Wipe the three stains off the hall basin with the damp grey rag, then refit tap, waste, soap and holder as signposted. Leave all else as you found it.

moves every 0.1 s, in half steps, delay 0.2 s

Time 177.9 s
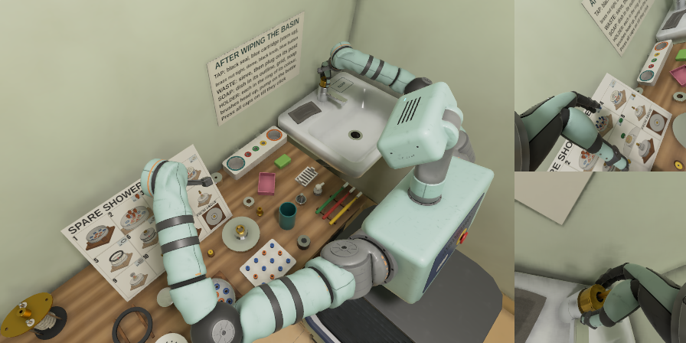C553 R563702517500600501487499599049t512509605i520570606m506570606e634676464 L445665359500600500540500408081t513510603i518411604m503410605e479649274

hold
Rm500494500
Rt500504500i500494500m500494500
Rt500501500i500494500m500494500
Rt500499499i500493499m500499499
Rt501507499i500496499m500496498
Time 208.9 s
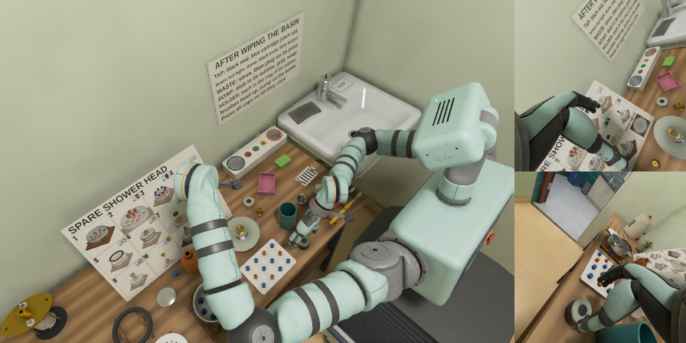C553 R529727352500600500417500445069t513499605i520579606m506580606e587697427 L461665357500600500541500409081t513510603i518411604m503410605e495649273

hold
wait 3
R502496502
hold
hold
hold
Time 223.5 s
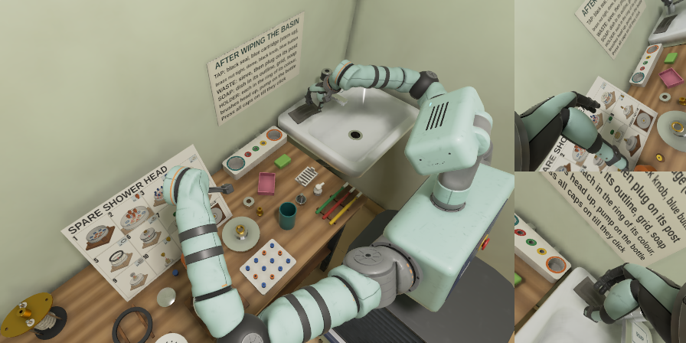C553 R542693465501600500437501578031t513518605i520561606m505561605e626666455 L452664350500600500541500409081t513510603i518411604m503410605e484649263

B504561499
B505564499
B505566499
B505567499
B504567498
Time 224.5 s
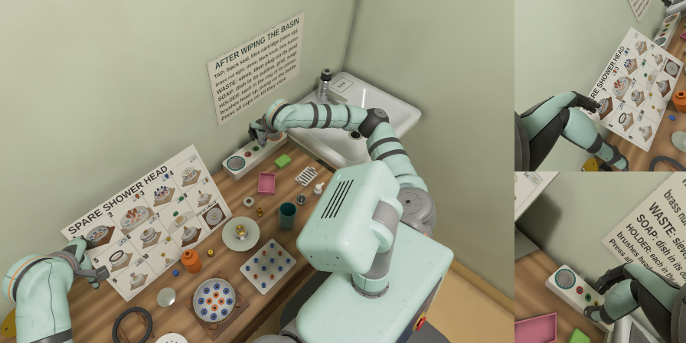C553 R490692421501600500438500578031t513518605i520561606m505561605e576666411 L399665307500600500540500408081t513510603i518411604m503410605e431649221

B503533499
B502524500
R506498502 B501514500
hold
hold
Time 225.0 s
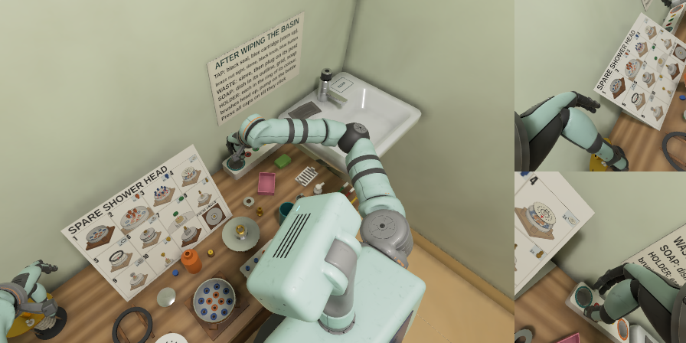C553 R477693410501600500438501578031t513518605i520561606m505561605e564666401 L385665296500600500540500408081t513510603i518411604m503410605e419649212

hold
hold
hold
hold
hold
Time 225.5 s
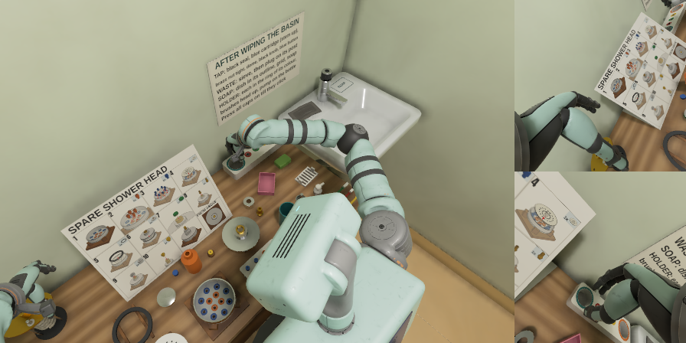C553 R477693410501600500438501578031t513518605i520561606m505561605e563666401 L385664296500600500539500408081t513510603i518411604m503410605e418649211

hold
R495498486
R483498467500504500500
R468500445500506500500
R455500424500506500500
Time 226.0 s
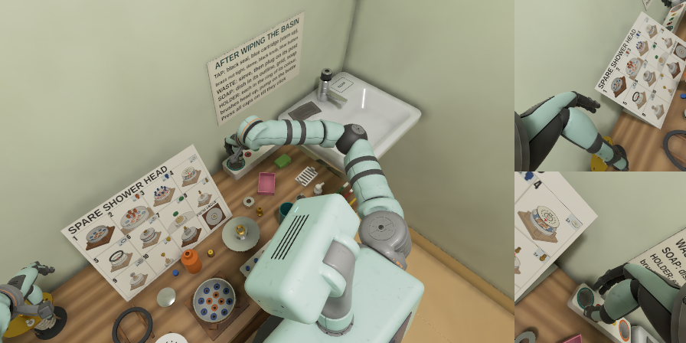C553 R476693409501600500438501578031t513518605i520561606m505561605e562666400 L385665296500600500540500408081t513510603i518411604m503410605e418649211

R446498410500508500500
R440498401500510502500
R440500399500510502500
R440500399500508500500
R440500399500508502500
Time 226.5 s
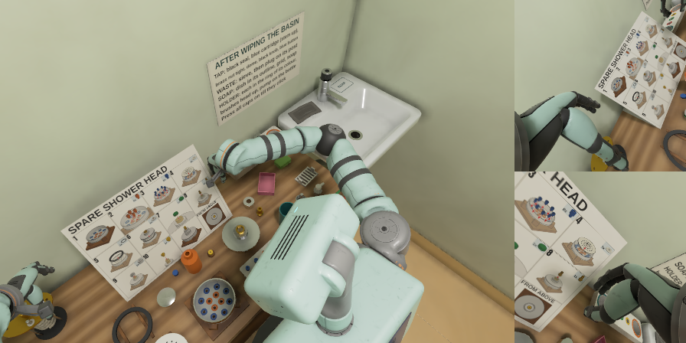C553 R460694385501600500445500583031t513518605i520561606m505561605e539660394 L385665296500600500540500408081t513510603i518411604m503410605e418649211

R442502399500510502500e407488438
R442510401498510502500
R442518401498508502500
R444530405500508502500
R448544410500508502500
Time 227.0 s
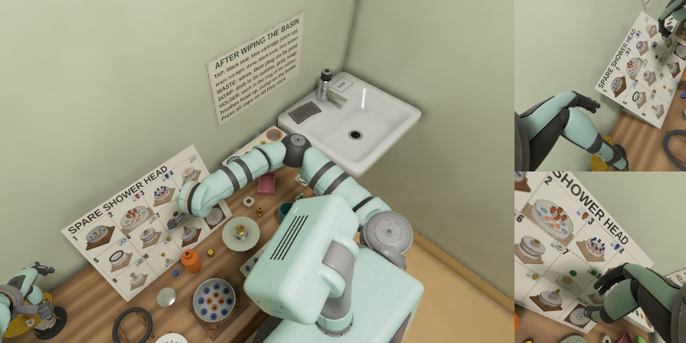C553 R443696357501600500453500588031t513518605i520561606m505561605e514656377 L385665296500600500540500408081t513510603i518411604m503410605e418649211

R453562420500508502500
R461580432500506502500e455560428
R474592451498504502500
R485596469498502502500
R493584486
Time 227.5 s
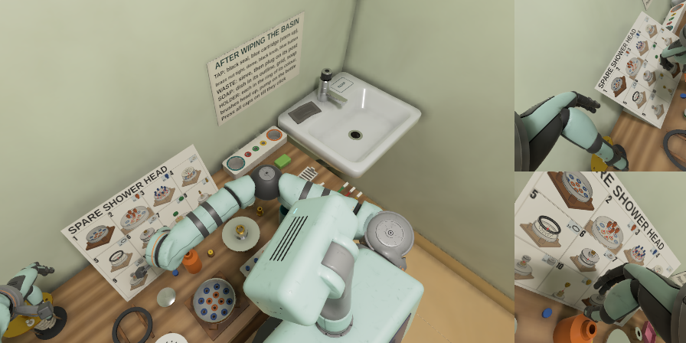C553 R429713335501600501459500591031t513518605i520561606m505561605e500666356 L385665296500600500540500408081t513510603i518411604m503410605e418649211

R500564494500500502500
R504540498
R504522500
R502508500
hold
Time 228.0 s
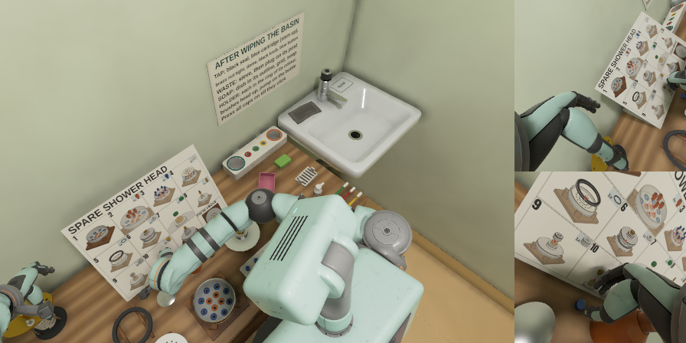C553 R427732332500600500460500592031t513518605i520561606m505561605e499676352 L385665296500600500539500408081t513510603i518411604m503410605e418649211

hold
hold
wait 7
R504514496
R504532492e497514486
R504530494e497506488
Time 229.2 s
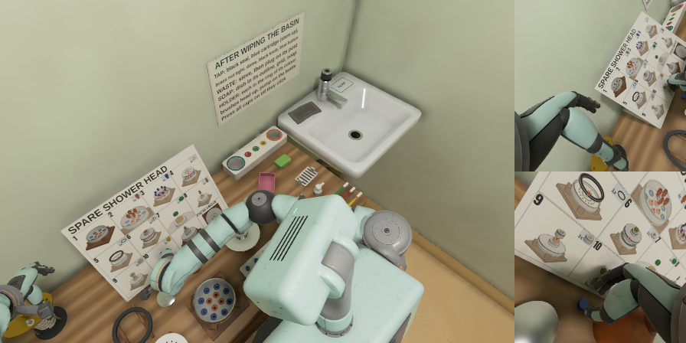C553 R427733332500600500460500592031t513518605i520561606m505561605e499676352 L385665296500600500539500408081t513510603i518411604m503410605e418649211

R504518498e496500492
R504506500
hold
hold
hold
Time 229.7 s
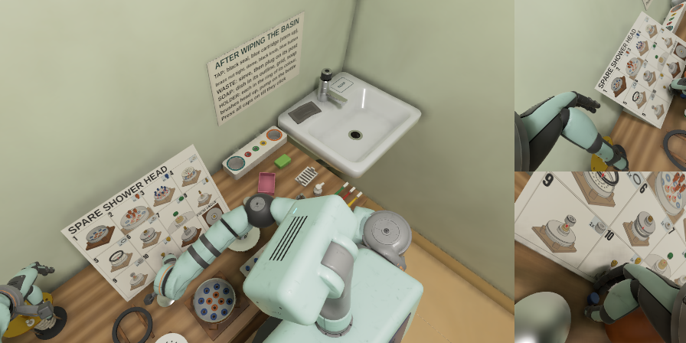C553 R428739331500600500460500592031t513518605i520561606m505561605e498678350 L385665296500600500539500408081t513510603i518411604m503410605e418649211

R502498500t500507500i500494500m500495500
hold
Ri500494500m500495500
Rt500505500i500494500m500495500
Rt500505500i500494500m500495500
Rt500505500i500494500m500495500
Rt500500499i500498500m500495500
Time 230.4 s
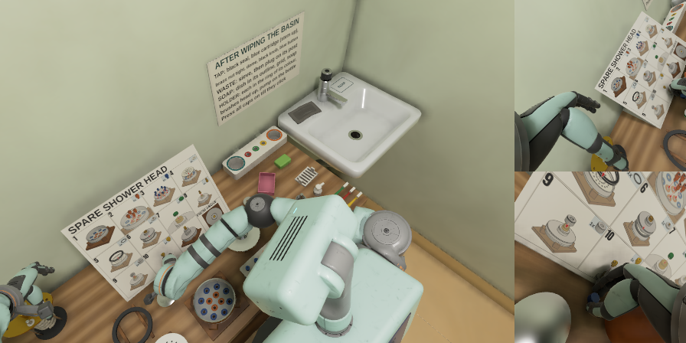C553 R427740331500600500460500592016t513525605i520553606m505554605e498678350 L385665296500600500540500408081t513510603i518411604m503410605e418649211

Rt500503499i500497499m500499499
Rt501508498i499496499m500498499
Rt501513497i499495498m500497498
Rt501510498m500497499
hold
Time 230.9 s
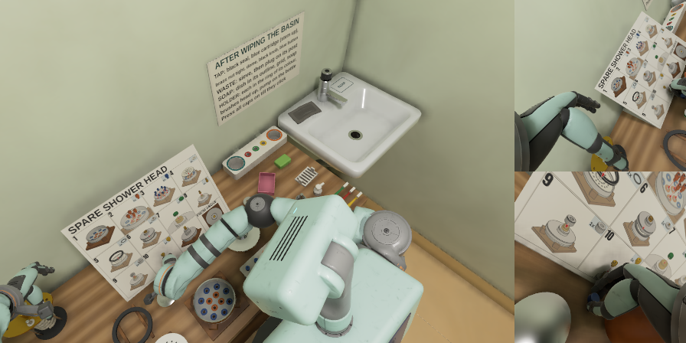C553 R427740331500600500460500592013t513526605i520551606m505552605e498678350 L385665296500600500540500408081t513510603i518411604m503410605e418649211

Rm500496498
hold
hold
R504472500
R504442500
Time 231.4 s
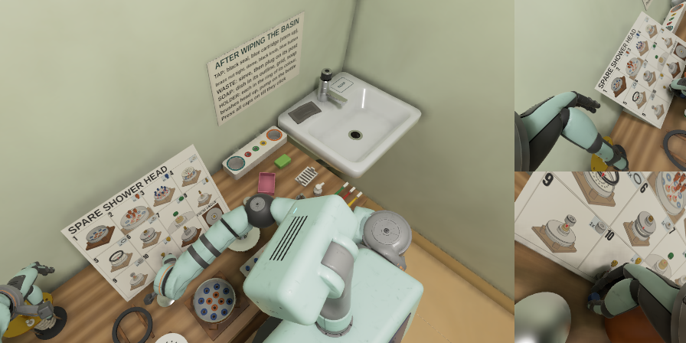C553 R427740331500600500460500592012t513527605i520551605m505552605e498678350 L385665296500600500539500408081t513510603i518411604m503410605e418649211

R508416506
R511398513
R521388527t501510497
R530388541t501511496i499494498
R542400558t501512496m500495498
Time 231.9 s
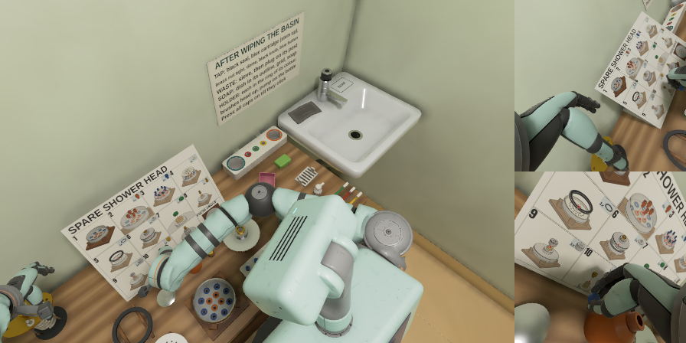C553 R428723333500600500460500592012t513527605i520551605m505551605e499668355 L385665296500600500539500408081t513510603i518411604m503410605e418649211

R553414572
R562432585
R566448593
R570464599
R572476601e583504572
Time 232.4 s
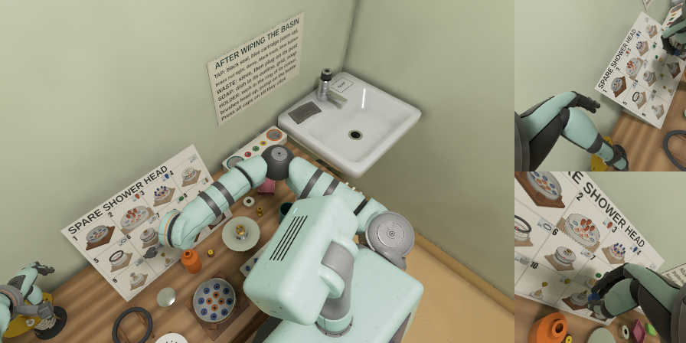C553 R442697352499600500460500592011t513528604i520551605m506552605e515650376 L385665296500600500539500408081t513510603i518411604m503410605e418649211

R572486603e585516566
R574494603e591522560
R574498603e592524550
R572496601e590522540
R572496599e589524532
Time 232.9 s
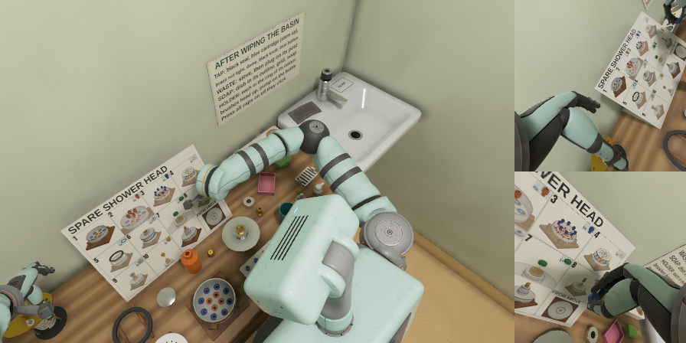C553 R461693380499600500460500592011t513528604i520551605m506552605e541653394 L385665296500600500539500408081t513510603i518411604m503410605e418649211

R572496601
R572496599
R568498593
R555498576
R542496558
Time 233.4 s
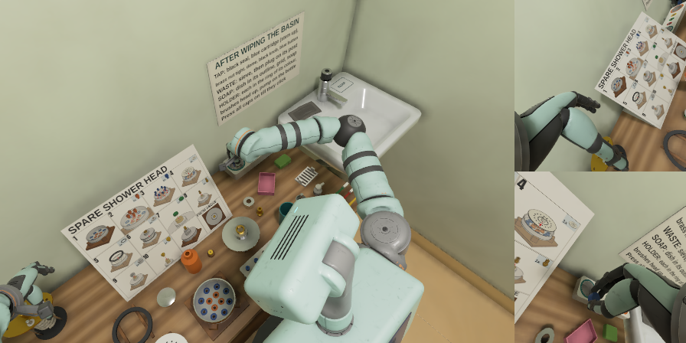C553 R480692408500600500460500592011t513528604i520551605m506552605e566658400 L385665296500600500539500408081t513510603i518411604m503410605e418649211

R526496537
R515498519
R508496508
R504496500t502511496
hold
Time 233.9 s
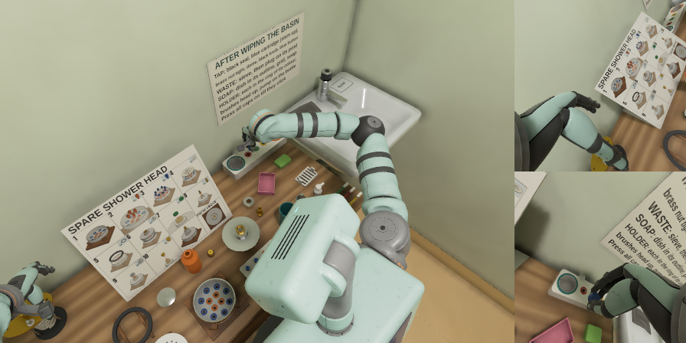C553 R489692420500600500460500592011t513528604i520551605m506552605e573658400 L385665296500600500540500408081t513510603i518411604m503410605e418649211

hold
hold
hold
R500498498
hold
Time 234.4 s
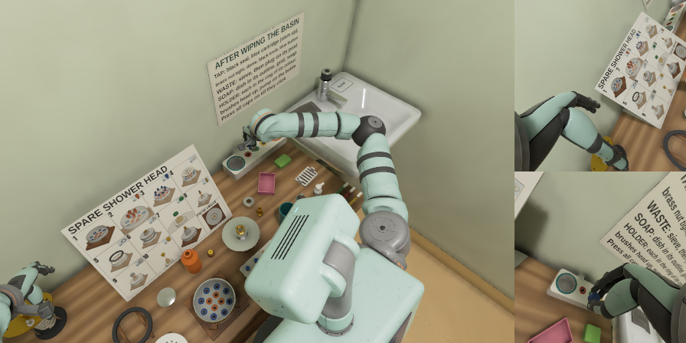C553 R489692420500600500460500592011t513528604i520551605m506552605e573658400 L385665296500600500539500408081t513510603i518411604m503410605e418649211

hold
hold
B500497500
B501488500
R504498500 B502475500
B504463501
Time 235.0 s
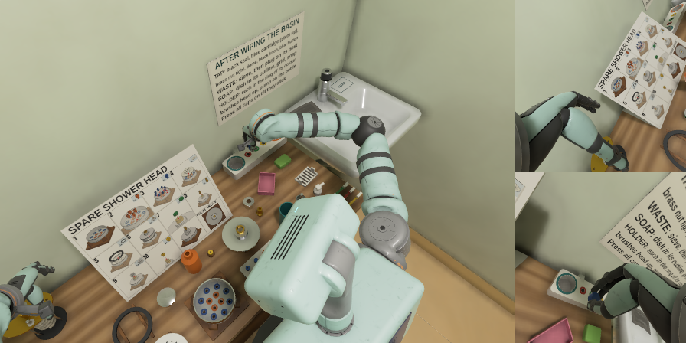C553 R489692420500600500460500592011t513528604i520551605m506552605e574658402 L385665296500600500539500408081t513510603i518411604m503410605e420649213

B505453501
B505445500
B505440500
B505439501
B505440501
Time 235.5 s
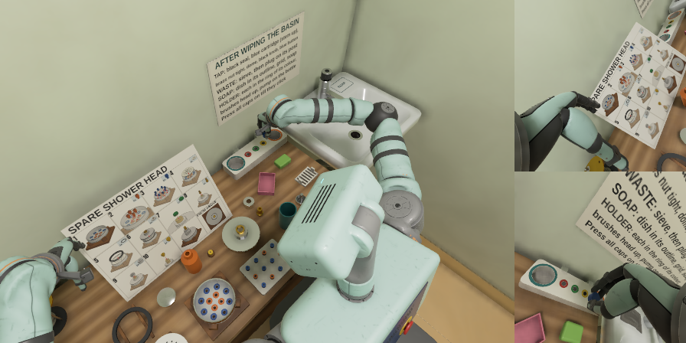C553 R505693439500600500460500592011t513528604i520551605m506552605e592658422 L402665315500600500540500408081t513510603i518411604m503410605e437649233

B505443500
B505449500
B504459500
B503470500
B501483500
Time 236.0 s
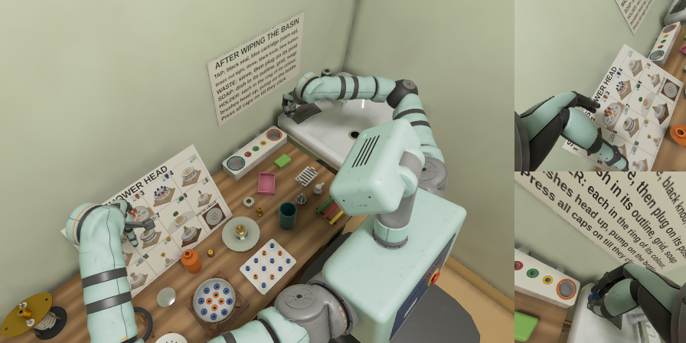C553 R524693460500600500460500592011t513528604i520551605m506552605e608658441 L421664336500600500540500408081t513510603i518411604m503410605e454649251

hold
hold
hold
hold
hold
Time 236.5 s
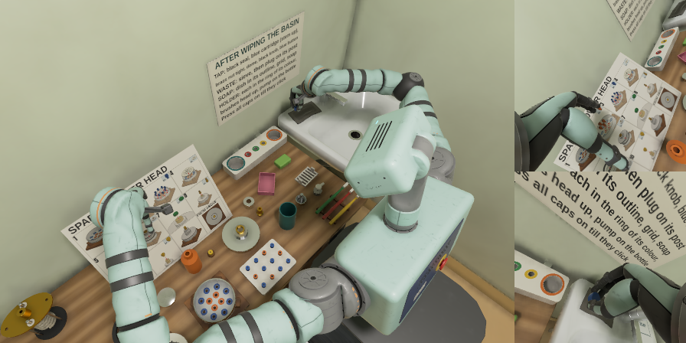C553 R529692466500600500460500591011t513528604i520551605m506552605e614658447 L426665341500600500540500408081t513510603i518411604m503410605e460649257

hold
hold
hold
hold
hold
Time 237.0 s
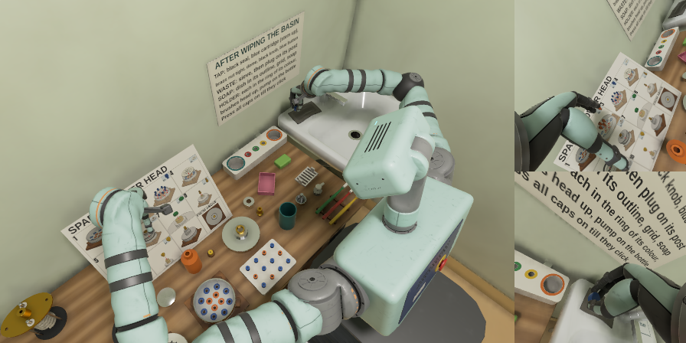C553 R529693466500600500460500592011t513528604i520551605m506552605e614658447 L426665342500600500540500408081t513510603i518411604m503410605e460649258

R513492515
R525486533
R538480554
R551474572
R560468585
